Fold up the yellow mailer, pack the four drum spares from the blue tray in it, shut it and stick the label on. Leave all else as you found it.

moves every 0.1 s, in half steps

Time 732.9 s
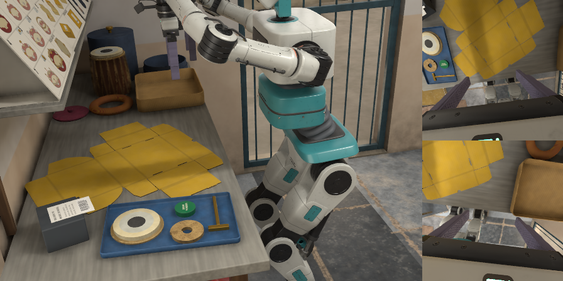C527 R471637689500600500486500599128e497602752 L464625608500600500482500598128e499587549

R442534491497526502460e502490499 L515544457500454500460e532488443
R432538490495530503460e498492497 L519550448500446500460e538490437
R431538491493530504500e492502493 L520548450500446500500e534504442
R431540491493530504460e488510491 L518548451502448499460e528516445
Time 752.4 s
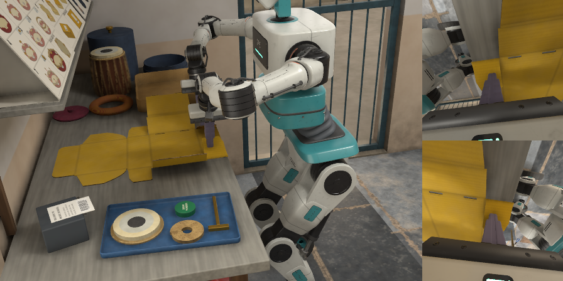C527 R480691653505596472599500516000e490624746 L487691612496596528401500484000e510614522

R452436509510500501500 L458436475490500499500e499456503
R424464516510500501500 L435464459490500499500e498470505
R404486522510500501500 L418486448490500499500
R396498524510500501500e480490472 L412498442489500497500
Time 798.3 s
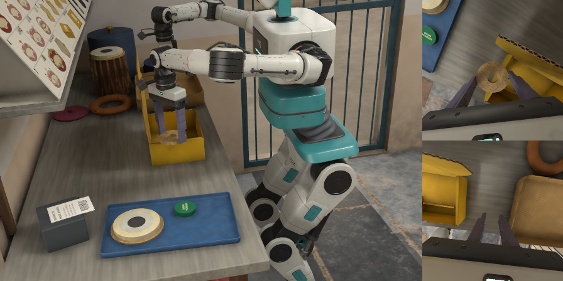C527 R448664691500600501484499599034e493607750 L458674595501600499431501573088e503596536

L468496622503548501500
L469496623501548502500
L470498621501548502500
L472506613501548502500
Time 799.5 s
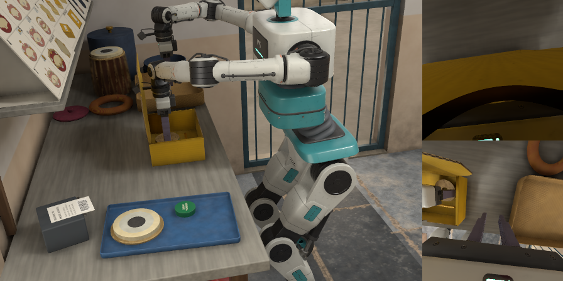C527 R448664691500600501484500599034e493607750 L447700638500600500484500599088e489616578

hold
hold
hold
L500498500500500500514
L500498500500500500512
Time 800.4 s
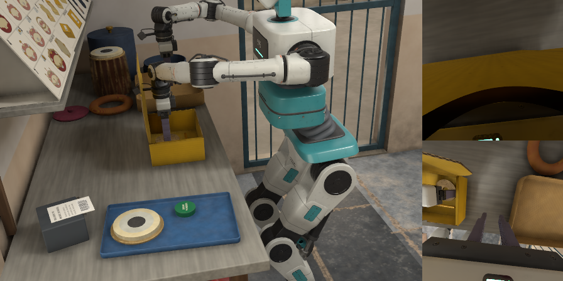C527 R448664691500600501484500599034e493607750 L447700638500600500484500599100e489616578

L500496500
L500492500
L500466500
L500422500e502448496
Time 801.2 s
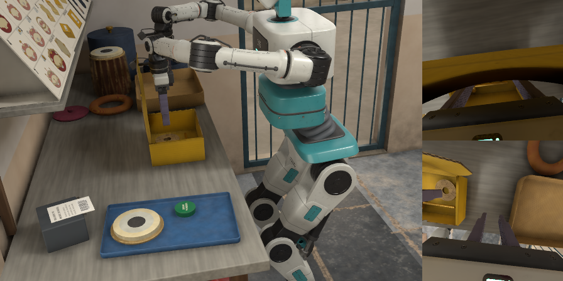C527 R448664691500600500484500599034e493607750 L449675632500600500481500598100e490601572

L522482405500482500500
L524494392500480500500
L528500387501478497500
L527502386501480497500
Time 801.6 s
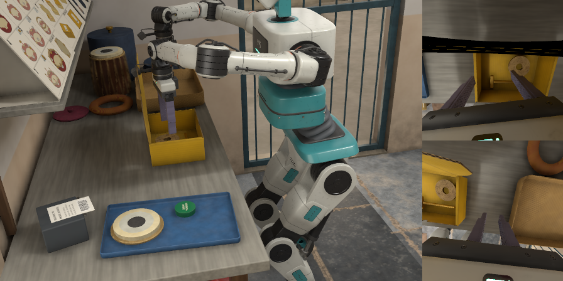C527 R448664691500600500484500599034e493607750 L454673608500600501466499594100e496598549

L527502386499480498500e547492409
L527502386498480497500e553492415
L528502387499480498500
L528506387499478498500
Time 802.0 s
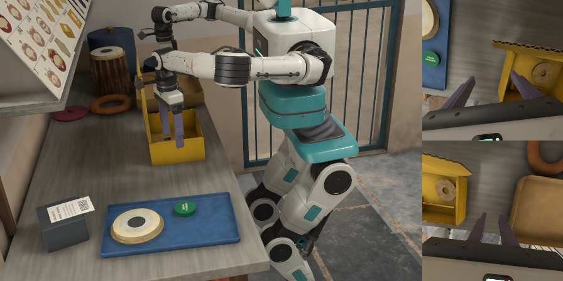C527 R448664691500600500484500599034e493607750 L460674583500600501452499587100e508597528

L525510389499478498500
L523512390499480498500
L523518390497482499500e563510448
L521522391497482499500
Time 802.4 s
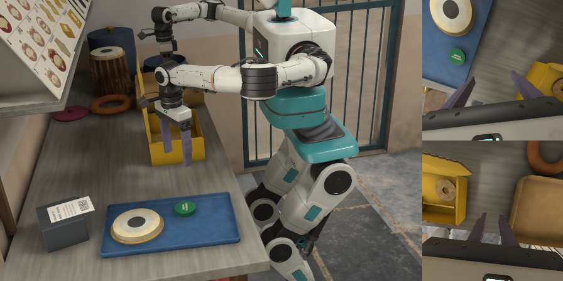C527 R448665691501600500484500599034e493607750 L465677558500600500439500579100e523600514

L518524393499482498500
L518532393499480498500
L518534393499480498500
L517532396498482501500
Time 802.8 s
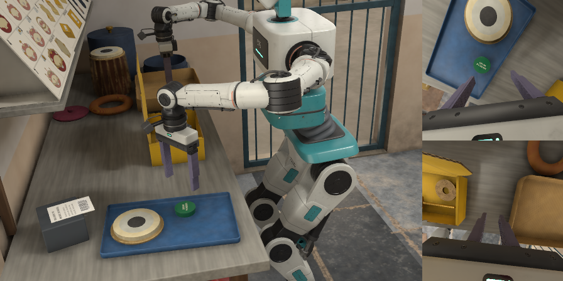C527 R448664691500600500484500599034e493607750 L469684534501600501428500569100e536606505

L515524420498486501500
L506512462
hold
hold
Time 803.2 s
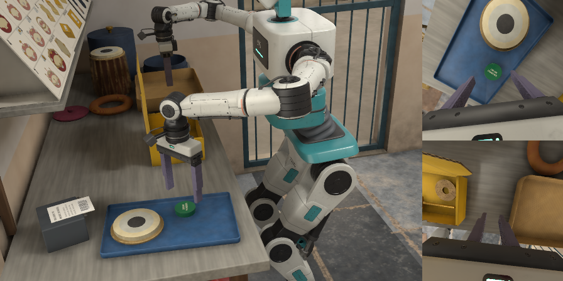C527 R448664691500600500484500599034e493607750 L470686527500600500425500566100e541608503

hold
hold
L498516501500500500476e498496501
L499534503
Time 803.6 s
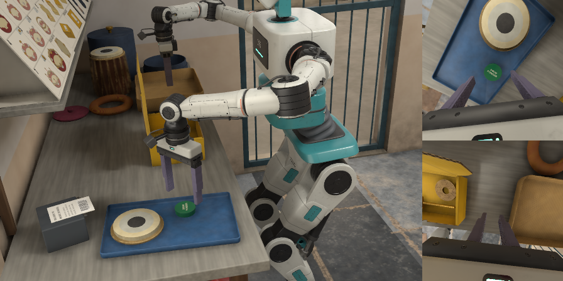C527 R448664691500600501484500599034e493607750 L470689527500600500425500566100e540608503

L498538501
L500540500
L500542500
L500544500
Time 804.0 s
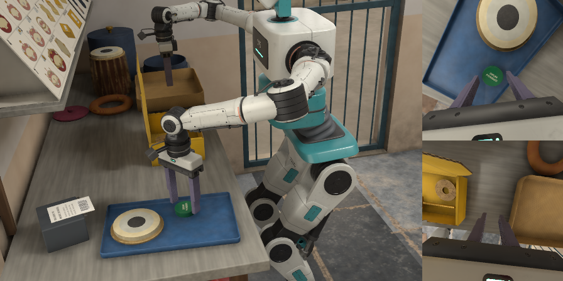C527 R448664691500600501484500599034e493607750 L470698527501600500425500566076e539610503

L500528500
hold
hold
L500498500500498500460
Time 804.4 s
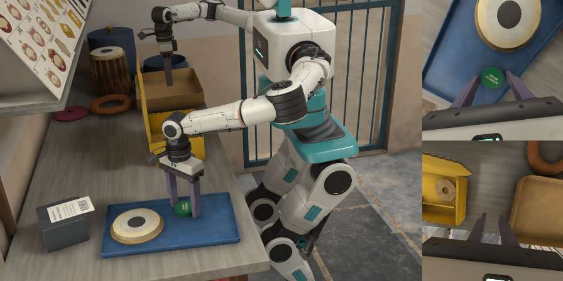C527 R448664691500600501484500599034e493607750 L470700527500600500425500566076e538611504

L500500500500498500460
L500500500500500500460
hold
L500500500500500500460
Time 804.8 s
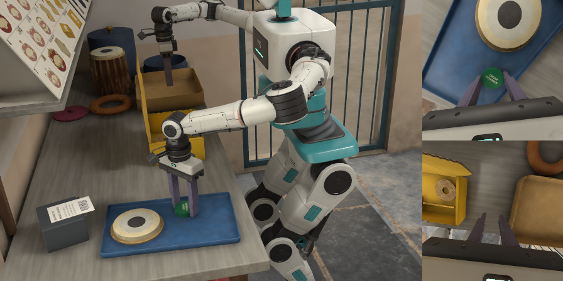C527 R448664691500600501484500599034e493607750 L470700527500600500424500565058e538611504

L500500500500500500490
L500494500500500500490
L499464503500500500490
L498432513500502500500
L494428542500510500500
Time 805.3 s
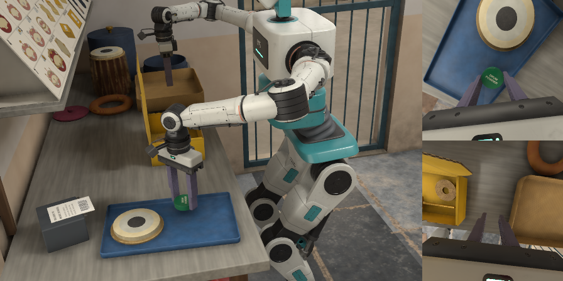C527 R448664691500600501484500599034e493607750 L470693528500600500425500566058e539609503

L489440573500518500500e468472516
L483450595500522500500e452468525
L482456607500524500500e443470533
L481462612500526500500
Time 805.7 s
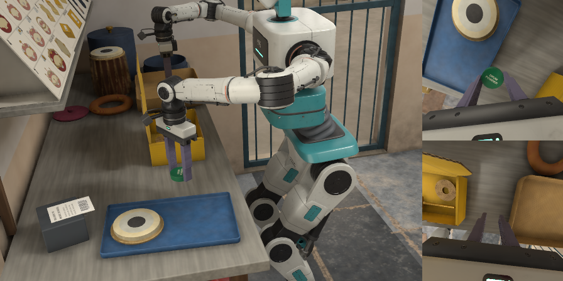C527 R448664691500600501484499599034e493607750 L467681548500600500436500577058e530603508

L477466614502526499500
L476474615502526499500
L470482614500526500500
L468490615501526502500e430484572
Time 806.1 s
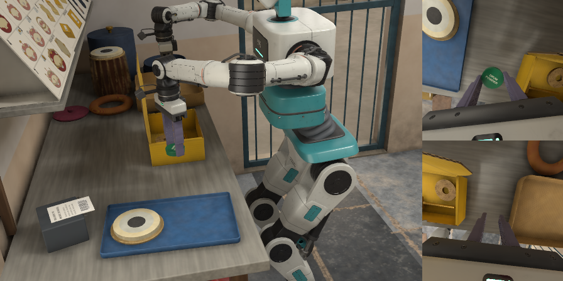C527 R448664691500600501484499599034e493607750 L462675570501600499451501587058e514599521

L467494616503528501500e434488579
L465494617503528501500e439496583
L466498614501526502500e443502590
L470508605501526502500e451508588
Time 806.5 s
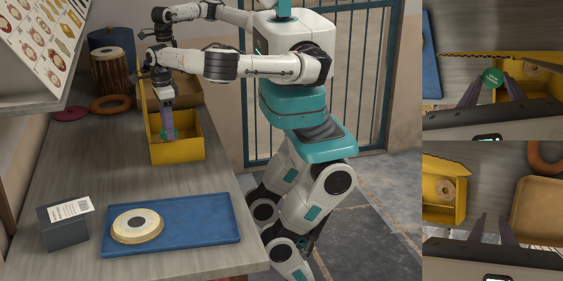C527 R448665691500600501484499599034e493607750 L454674599501600500473501596058e500598541

L473522591501524502500
L481550559501514502500
L490576527
L495594507
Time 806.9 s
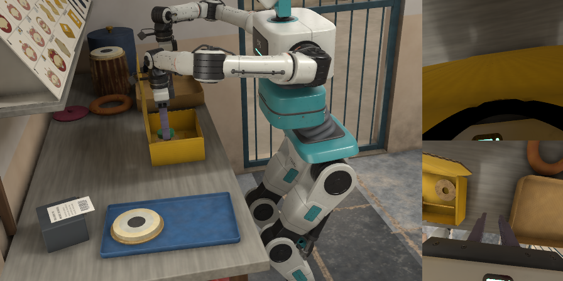C527 R448664691500600501484500599034e493607750 L450684613501600500484501599058e493604554

L498596501
L500572500
L502540499
L499514498
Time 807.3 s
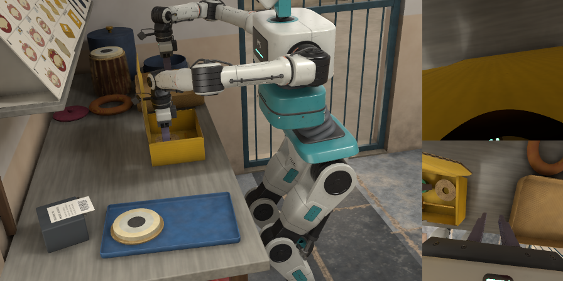C527 R448664691500600501484500599034e493607750 L450700614500600500484500599058e492612555

hold
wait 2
L500500500500500500516
hold
L500498500
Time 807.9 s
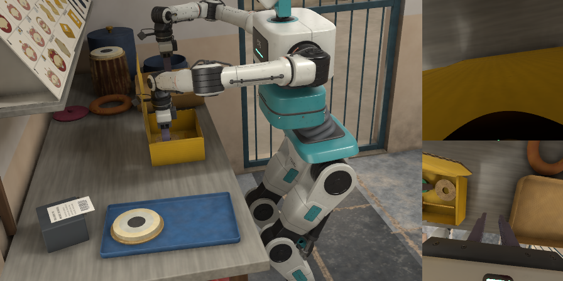C527 R448664691500600501484500599034e493607750 L450701613500600500484500599059e492613555

hold
hold
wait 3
L500498500
L500492500
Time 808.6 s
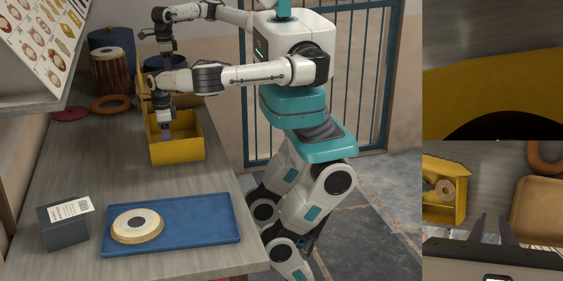C527 R448664691500600501484500599034e493607750 L450700613500600500484500599074e492613554

L500464500
L500420500
L502396496e510442490
L505398485e514440485
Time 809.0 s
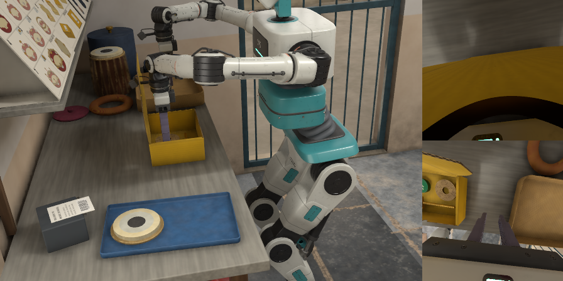C527 R448664691500600500484500599034e493607750 L450682613500600500484500599074e493604553

L511424459500498500500
L519458427500494500500
L524484404500492500500
L526496391500492500500
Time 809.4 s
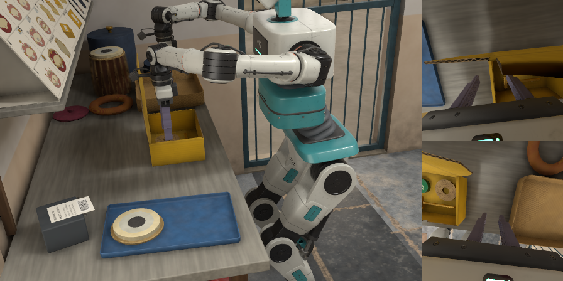C527 R448664691501600500484500599034e493607750 L454674595499600500479499598074e500598539

L525502387499492498500
L522502389499492498500
L515504388498492501500e559502434
L507506388498492501500
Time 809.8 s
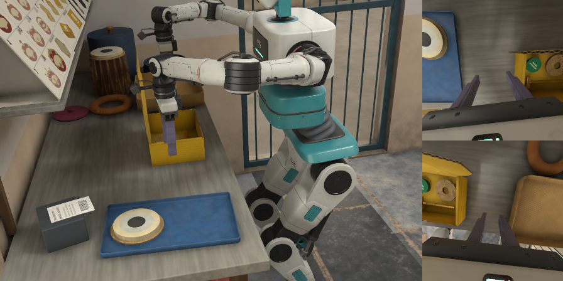C527 R448664691500600500484500599034e493607750 L458674573498600500474499597074e513599522

L500506390497492499500
L491510390497490499500
L480512392498492501500
L473512391498492501500
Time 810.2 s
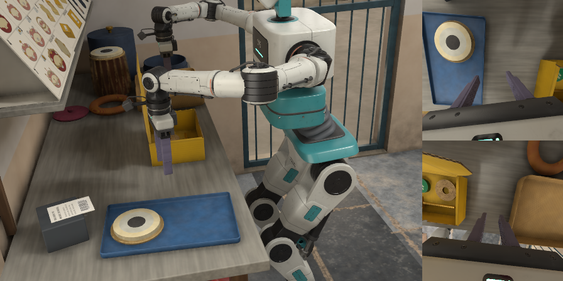C527 R448664691500600500484500599034e493607750 L455676546498600500467500595074e523603513

L471512392498492501500e513506490
L469514393498492501500
L467514393499490503500
L468514392498490501500
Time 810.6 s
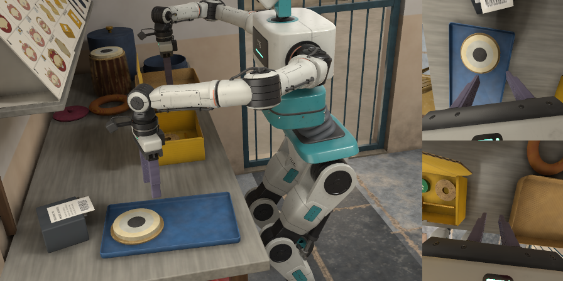C527 R448664691500600500484500599034e493607750 L448680521497600500461499592074e524605511

L476510417498494501500
L488504463
hold
hold
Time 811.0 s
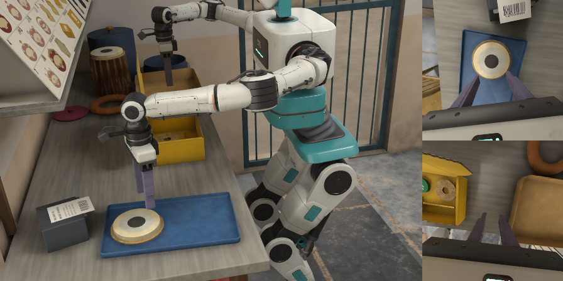C527 R448664691500600501484500599034e493607750 L446680514497600499459500591074e523607512

hold
hold
L498514501500500500540
L498528501500500500540
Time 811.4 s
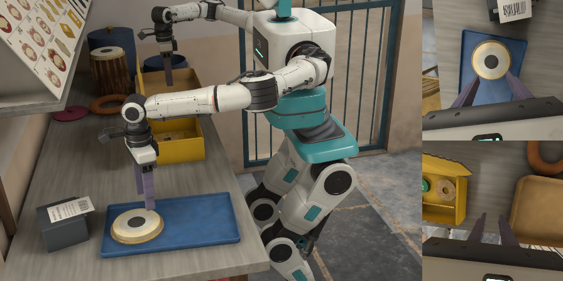C527 R448664691500600500484500599034e493607750 L446683514497600499459500591074e523607512

R500500500 L500534500500500500540
L501530502500500500540
L501530502500500500533
L498532501
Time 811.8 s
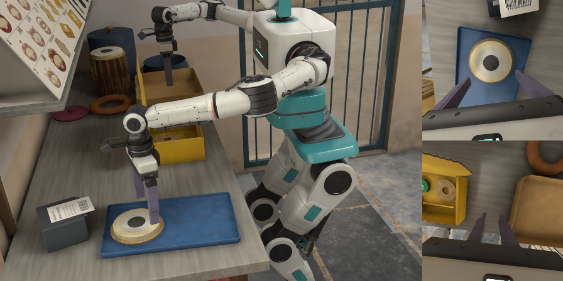C527 R448664691500600501484500599034e493607750 L446690514497600499459500591128e522610512

L498532501
L501530502
L500528500
L499526498
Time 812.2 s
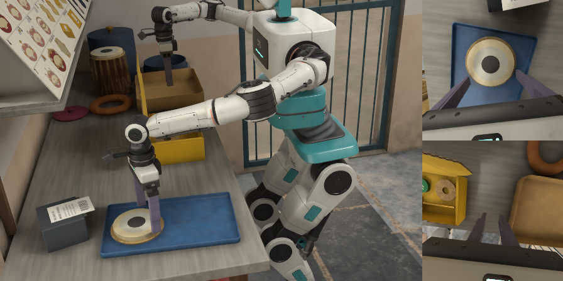C527 R448664691500600501484500599034e493607750 L446696514497600499459500591128e521613513

L489516497
L483504494
L488500495
hold
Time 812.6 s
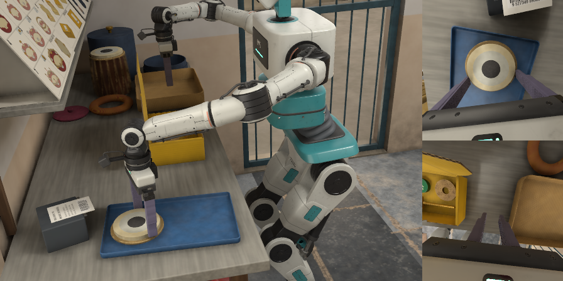C527 R448664691500600501484500599034e493607750 L443698513497600499459500591128e519615514

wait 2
L500498500500500500460
L500498500500500500460
L500500500500500500460
hold
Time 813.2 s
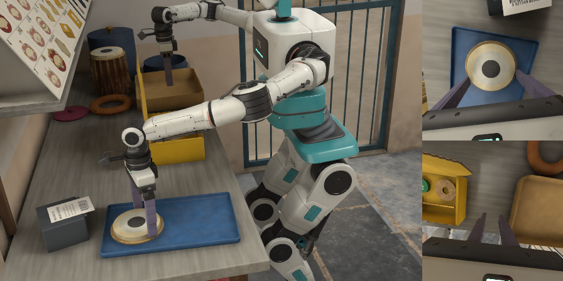C527 R448664691500600501484500599034e493607750 L443698513497600499459500591128e519615514

hold
L500500500500500500490
L501480502500500500490
L502446503500500500490
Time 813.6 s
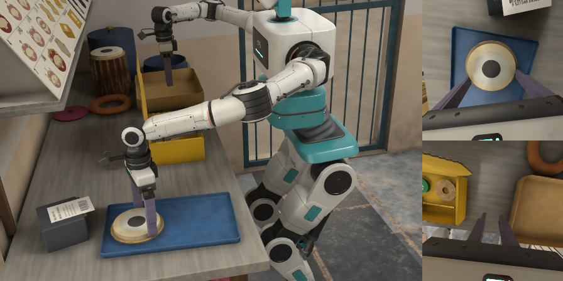C527 R448664691501600501484500599034e493607750 L443696513497600499459500591124e519614514

L511430524e517464490
L530442557500502500500e528462484
L545458583500506500500
L551464598502506499500
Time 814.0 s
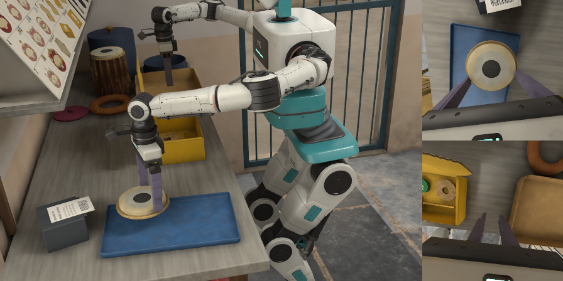C527 R448665691501600501484500599034e493607750 L448684522496600498460500592124e525606511

L555468605502506499500
L559470607501506497500
L554470607501506497500
L546472610502508499500e486478512
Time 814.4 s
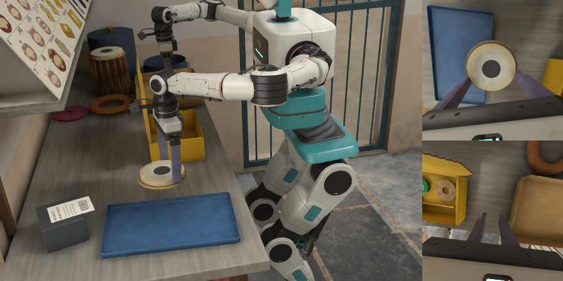C527 R448664691501600501484500599034e493607750 L462676547496600498465501594124e528603510

L536478613502508499500e472474523
L525482617502508499500e455478535
L510486619502508499500e441480550
L499490620502508499500e433482561
